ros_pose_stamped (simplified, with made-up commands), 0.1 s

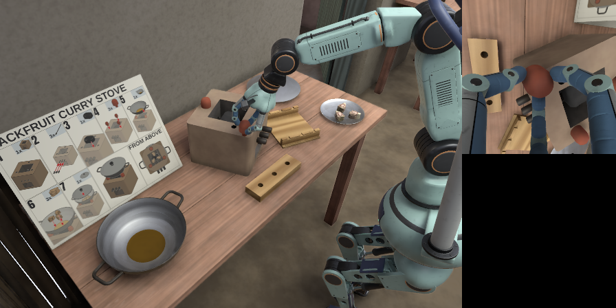R 501 203 241, 35 15 -92, 75 -64 18, 32, tips 0 -25 146, 21 11 146, -20 11 147. Base. Camera 117 963 899, 37 -64 -68, -87 -50 0
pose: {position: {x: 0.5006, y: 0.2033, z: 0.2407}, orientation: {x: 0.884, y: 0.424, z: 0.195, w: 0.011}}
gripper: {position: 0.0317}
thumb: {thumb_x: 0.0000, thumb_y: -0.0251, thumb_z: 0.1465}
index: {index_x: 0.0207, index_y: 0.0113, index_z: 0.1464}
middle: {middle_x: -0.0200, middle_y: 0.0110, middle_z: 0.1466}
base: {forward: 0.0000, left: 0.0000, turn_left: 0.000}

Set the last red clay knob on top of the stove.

pose: {position: {x: 0.5397, y: 0.1793, z: 0.2457}, orientation: {x: 0.897, y: 0.397, z: 0.194, w: 0.017}}
gripper: {position: 0.0167}
thumb: {thumb_x: 0.0000, thumb_y: -0.0157, thumb_z: 0.1431}
index: {index_x: 0.0082, index_y: 0.0045, index_z: 0.1408}
middle: {middle_x: -0.0075, middle_y: 0.0039, middle_z: 0.1408}
base: {forward: 0.0002, left: -0.0001, turn_left: 0.000}
